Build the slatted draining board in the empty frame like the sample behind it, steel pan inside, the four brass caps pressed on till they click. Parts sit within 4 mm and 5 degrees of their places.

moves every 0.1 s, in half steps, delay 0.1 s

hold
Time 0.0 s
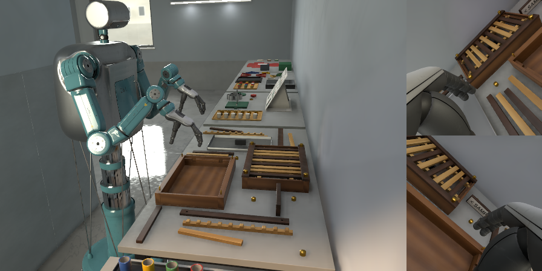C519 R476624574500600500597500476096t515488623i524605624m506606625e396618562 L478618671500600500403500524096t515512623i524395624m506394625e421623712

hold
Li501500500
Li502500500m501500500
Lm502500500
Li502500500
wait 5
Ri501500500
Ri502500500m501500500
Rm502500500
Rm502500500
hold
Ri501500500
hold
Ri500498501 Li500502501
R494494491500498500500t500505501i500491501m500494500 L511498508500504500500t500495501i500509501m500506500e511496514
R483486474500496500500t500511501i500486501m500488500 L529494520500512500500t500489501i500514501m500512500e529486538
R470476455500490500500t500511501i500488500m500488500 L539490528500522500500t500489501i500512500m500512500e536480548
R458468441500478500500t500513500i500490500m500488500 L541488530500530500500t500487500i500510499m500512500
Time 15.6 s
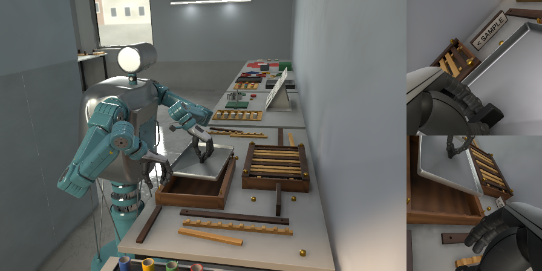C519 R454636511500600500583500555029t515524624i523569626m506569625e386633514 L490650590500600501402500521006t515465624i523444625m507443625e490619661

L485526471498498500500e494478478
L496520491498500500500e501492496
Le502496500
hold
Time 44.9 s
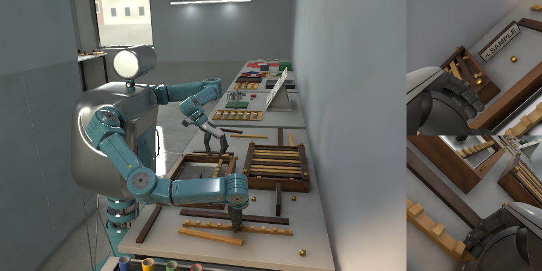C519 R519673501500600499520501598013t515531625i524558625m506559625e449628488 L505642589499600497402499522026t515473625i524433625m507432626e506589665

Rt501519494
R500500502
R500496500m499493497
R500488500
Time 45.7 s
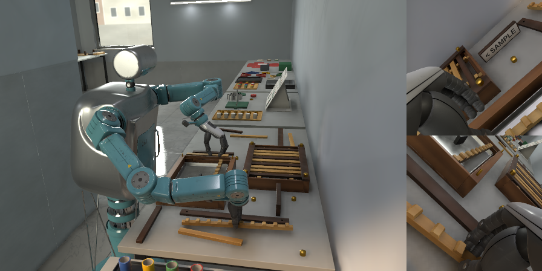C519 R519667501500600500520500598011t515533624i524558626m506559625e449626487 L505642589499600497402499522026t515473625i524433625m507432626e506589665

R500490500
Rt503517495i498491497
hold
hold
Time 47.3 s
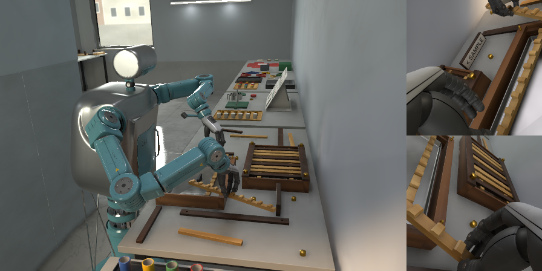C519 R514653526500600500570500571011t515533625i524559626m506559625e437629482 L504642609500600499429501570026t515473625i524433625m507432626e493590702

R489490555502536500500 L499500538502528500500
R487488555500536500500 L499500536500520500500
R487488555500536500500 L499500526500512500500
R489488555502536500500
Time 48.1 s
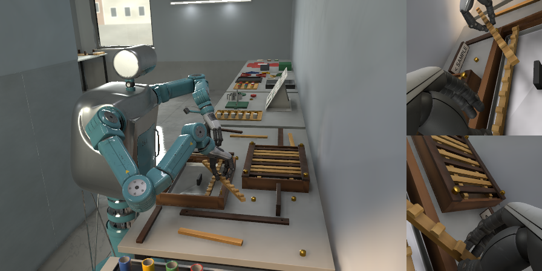C519 R509648549500600500595500532011t515533625i524559626m506559625e446634490 L504642618500600500444500583026t515473625i524433625m507432626e486590711

hold
hold
hold
B499504497
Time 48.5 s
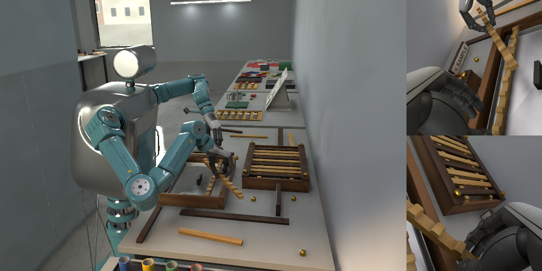C519 R509648549500600500595500533011t515533625i524559626m506559625e446634491 L504642618500600500444500583026t515473625i524433625m507432626e486590711

B496511491
B492520482
R499498504500502500500 B489530474
B487539467
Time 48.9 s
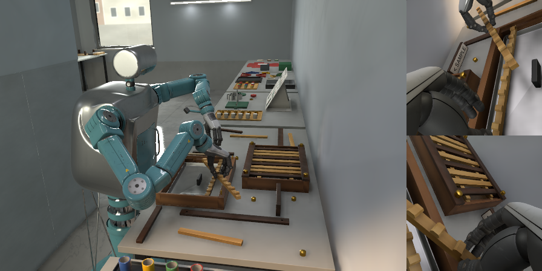C519 R505648552500600500596500527011t515533625i524559626m506559625e439634497 L503642621500600500448500586026t515473625i524433625m507432626e490590715

B485546461
B483552455
B481557451
B481560448
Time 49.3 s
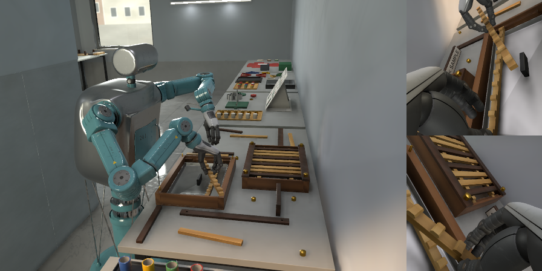C519 R496648560500600500599500515011t515533625i524559626m506559625e421634516 L502642629500600500459500591026t515473625i524433625m507432626e502590725

B481562447
B480562447
R500500500 B481560448
B482557450
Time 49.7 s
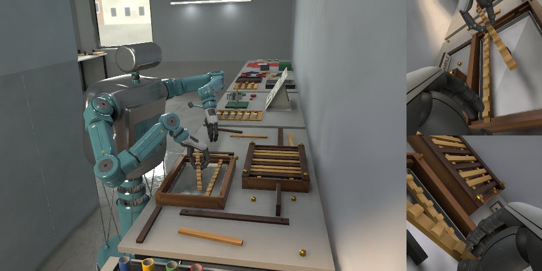C519 R485648574500600500600500499011t515533625i524559626m506559625e404634543 L503642640500600500474500597026t515473625i524433625m507432626e519590735

B483552454
B484547459
B487540466
B489531473
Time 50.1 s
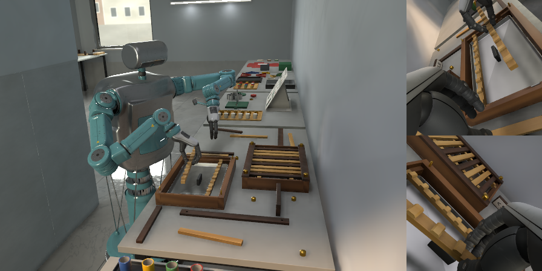C519 R477648587500600500599500484011t515533625i524559626m506559625e394634565 L505642650500600500489500599026t515473625i524433625m507432626e533590741

B492522480
B496513488
hold
hold
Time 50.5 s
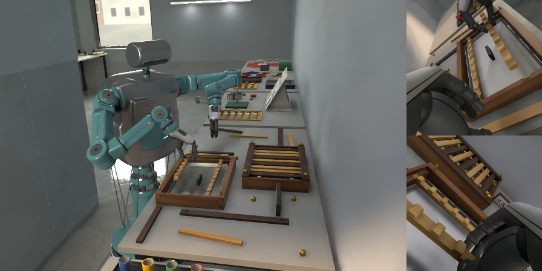C519 R476648590500600500598500480011t515533625i524559626m506559625e392634572 L506642652500600500493500600026t515473625i524433625m507432626e537590742

hold
hold
hold
hold
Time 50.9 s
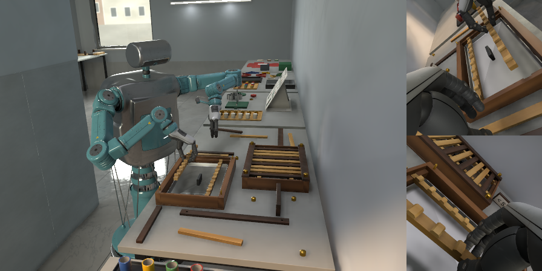C519 R476648590500600500598500480011t515533625i524559626m506559625e392634571 L506642652500600500493500600026t515473625i524433625m507432626e537590742

hold
R497518495
R495536493
R496542491
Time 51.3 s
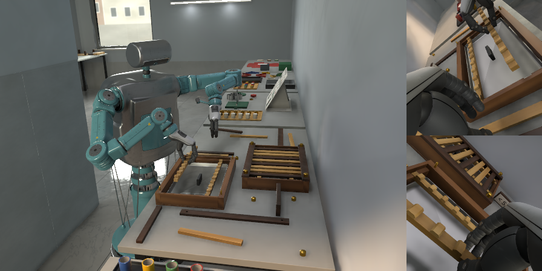C519 R475652589500600500598500480011t515533625i524559626m506559625e389636572 L506642652500600500493500600026t515473625i524433625m507432626e537590742

R497538493
R497524495
hold
hold
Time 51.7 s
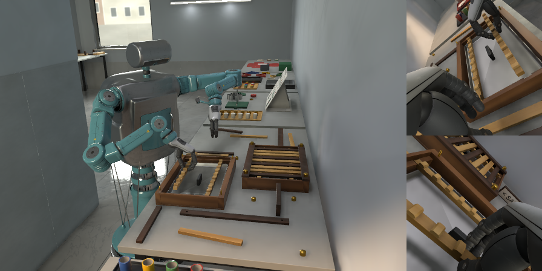C519 R474657588500600500598500480011t515533625i524559626m506559625e386637573 L506642652500600500493500600026t515473625i524433625m507432626e537590742

hold
R502498502502502500500
R502498502504502499500
R502506502
R500514500
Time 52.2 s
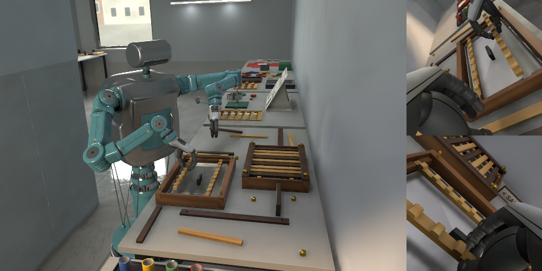C519 R475657589501600502598500479011t515533625i524559626m506559625e386638573 L506642652500600500493500600026t515473625i524433625m507432626e537590742

R502516498
R504516499
R506512503
R505508505
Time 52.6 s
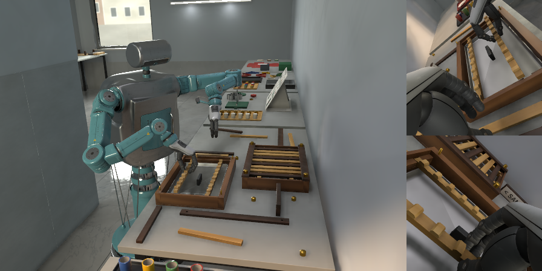C519 R475661589501600502598500479011t515533625i524559626m506559625e386639574 L506642652500600500493500600026t515473625i524433625m507432626e537590742

R501508504
R497508504
R493508503
R489508502
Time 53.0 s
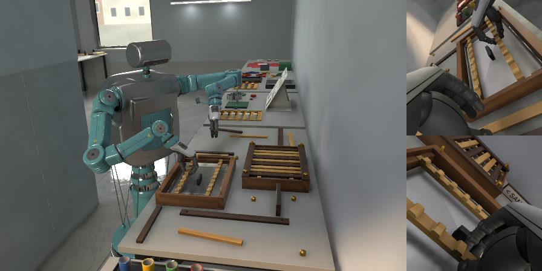C519 R476662589501600502598500479011t515533625i524559626m506559625e385640575 L506642652500600500493500600026t515473625i524433625m507432626e537590742

R487506502
R487502502
R489504502i498489496
R491506502
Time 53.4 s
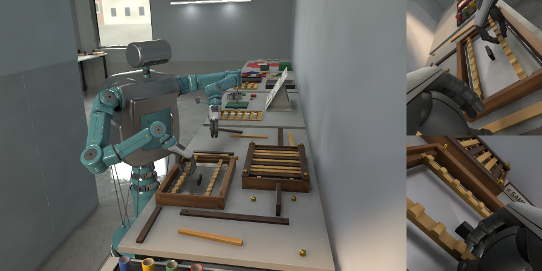C519 R473663589501600502598500479011t516533625i524559626m506559625e383640575 L506642652500600500493500600026t515473625i524433625m507432626e537590742

R493506503
R496506501
R500506500
R502506500
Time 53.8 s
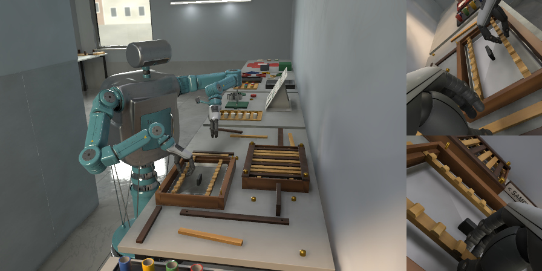C519 R472664590501600502598499479011t515533625i524558626m506559625e381640575 L506642652500600500493500600026t515473625i524433625m507432626e537590742

R502506500
R502506500
hold
hold
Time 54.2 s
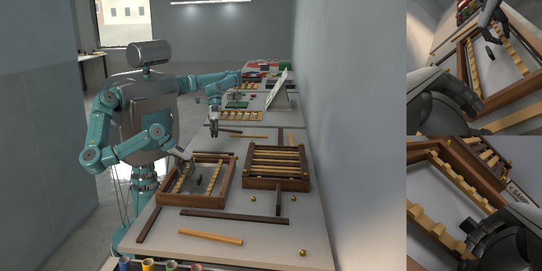C519 R472666590501600502598500479011t515533625i524558626m506559625e382641575 L506642652500600500493500600026t515473625i524433625m507432626e537590742

hold
Rt501509498i499495499m500496499 Lt500503500i500497500m500498500
Rt501500500i500499500m500499500
Rt500499500i500501500m500501500
Rt500499500i500502500m500502500
Rt500499500i500503500m500503500
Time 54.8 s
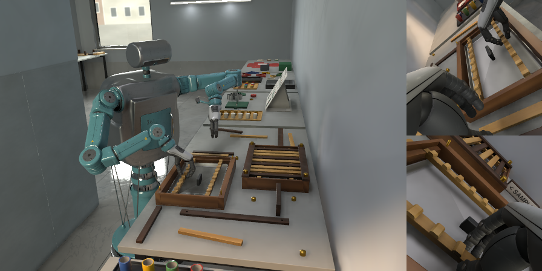C519 R472666590501600502598500479015t515530625i524560626m506560625e382641575 L506642652500600500493500600031t515476625i524430625m507430626e537590742

Rt500498500i500503500m500503500
Rt500495500i500507500m500506500
Rt500496499i500506499
hold
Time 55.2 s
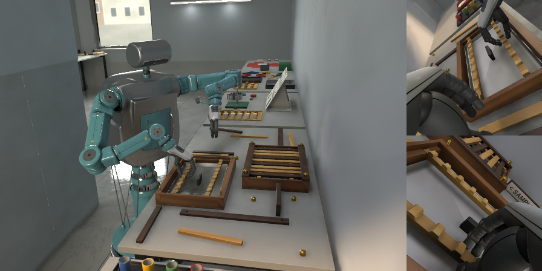C519 R472666590501600502598500479023t515527625i524565626m506565625e382641575 L506642652500600500493500600031t515476625i524430625m507430626e537590742

hold
hold
hold
R500492500 L506502509
R500480500 L517506528
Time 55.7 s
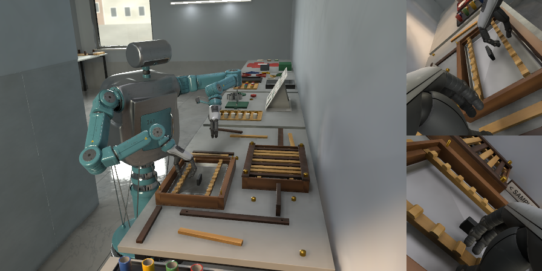C519 R472666590501600502598500479026t515526624i524568625m506567625e382640575 L506642652500600500493500600031t515476625i524430625m507430626e537591743

R499462496 L529512548500502500500
R494446487 L540516567500506500500
R484442464 L548520579500508500500
R472454433 L551522585500508500500
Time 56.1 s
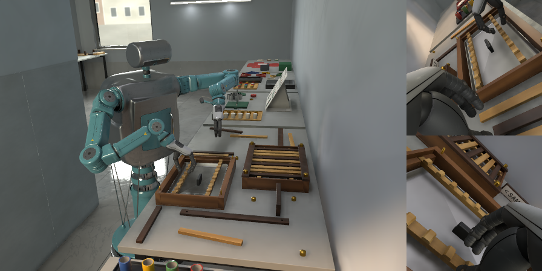C519 R472657587501600502598499479026t515526624i524568625m506567625e382636572 L513645664500600500496500600031t515476625i524430625m507430626e530594761

R463468409 L552522588500510500500
R458478400 L554522588502510500500
R459482398498498500500 L554522590502510500500
R459484398498498502500 L554522588500510498500
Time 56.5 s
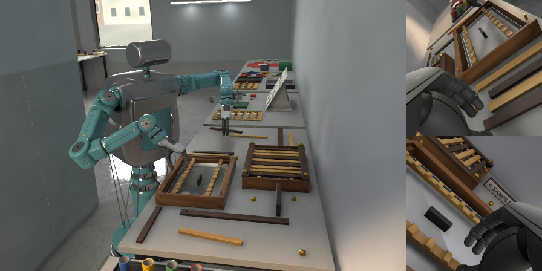C519 R463649566501600502598499480026t515526624i524568625m506567625e371628569 L525650685499600500503500600031t515476625i524430625m507430626e516596780

R459484398 L554520588500510498500e448506547
R459484398 L554522588502512498500e456508536
R459486398498498500500 L554522588502512498500e462508529
R459484398 L554522588500510500500e470504521
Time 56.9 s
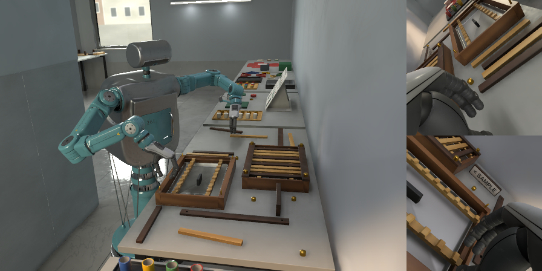C519 R455646546500600501598500480026t515526624i524568625m506567625e366622567 L536654702500600500510500600031t515476625i524430625m507430626e506597788

R458486400498498502500 L554522588500510500500e479506514
R461486405 L554522588502510498500
R467488418 L553520586502510498500
R473490438 L550520581502510500500
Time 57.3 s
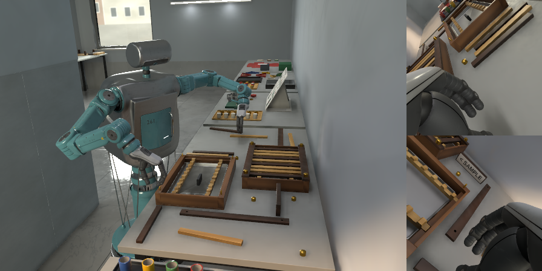C519 R445643523500600501598500482026t515526624i524568625m506567625e368618565 L548659723500600499518501598031t515476625i524430625m507430626e502598790

R483494460 L542518569
L532514553
L520508532500502498500
L510504514
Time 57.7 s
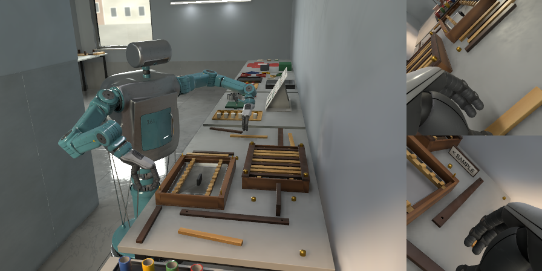C519 R443642518500600500598500482026t515526624i524568625m506567625e369617565 L556662735500600499521501598031t515476625i524430625m507430626e503598789

hold
hold
L496514489502500500500
L492532480
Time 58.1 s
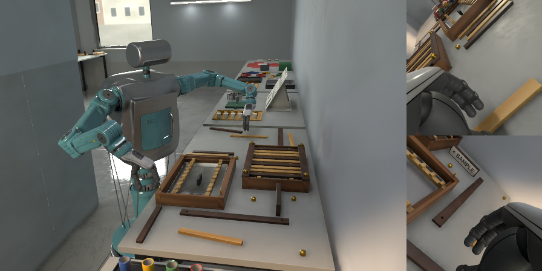C519 R443642518500600500598500482026t515526624i524568625m506567625e369617565 L556664735500600500521500598031t515476625i524430625m507430626e504598789

L491540482
L496538489
L499530496500498500500
L500522500
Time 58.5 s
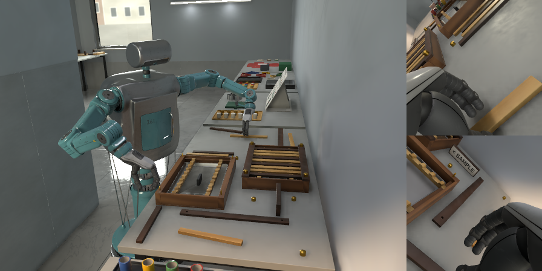C519 R443642518500600500598500482026t515526624i524568625m506567625e369617565 L554672732500600500521500598031t515476625i524430625m507430626e506598788

hold
L500504500
hold
hold
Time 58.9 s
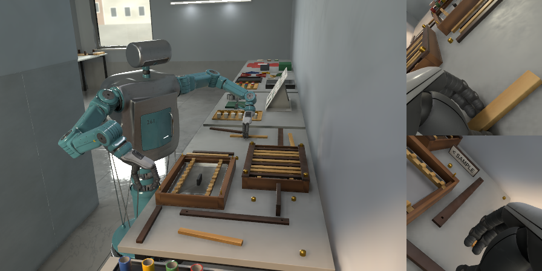C519 R443642518500600500598500482026t515526624i524568625m506567625e369617565 L554673732500600500520500598031t515477625i524430625m507431626e507598787

Lt500495500i500502500m500503500
Lt500493500i500505500m500506500
hold
Lt500494500i500505500m500506500
Lt500494500i500505500m500506500
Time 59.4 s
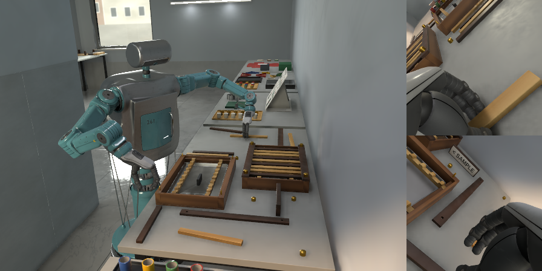C519 R443642518500600500598500482026t515526624i524568625m506567625e369617565 L554673732500600500520500598020t515471625i524435625m507436626e506598787

Lt500499499i500505500m500501499
Lt500495499i500501500m499503499
Lt501490497i499502499m499505498
Lt502485496i499504498m499507498
Lt502484495i499506498m500508497
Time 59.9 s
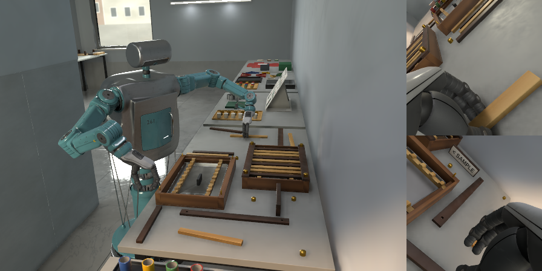C519 R443642518500600500598500482026t515526624i524568625m506567625e369617565 L554673732500600500520500598018t515470625i524437625m506437626e506598787

L500500500
L500496500t501485496
L500492500
L500484500
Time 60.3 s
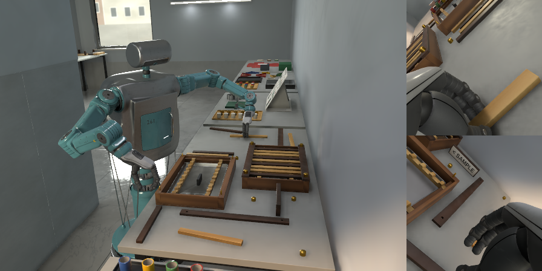C519 R443642518500600500598500482026t515526624i524568625m506567625e369617565 L554672732500600500520500598017t515469625i524437625m507437626e506598787

L500476500
L500470500e490504508
L500470500e491506506
L500480500
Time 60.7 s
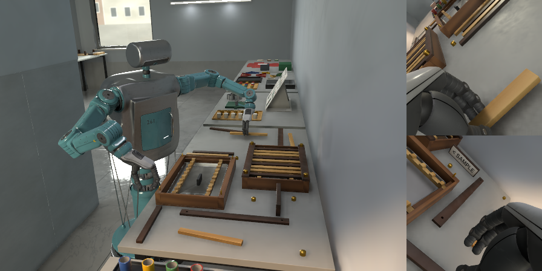C519 R443642518500600500598500482026t515526624i524568625m506567625e369617565 L554667732500600500520500598017t515469625i524437625m507437626e504598789

L500492500
hold
hold
L492494480
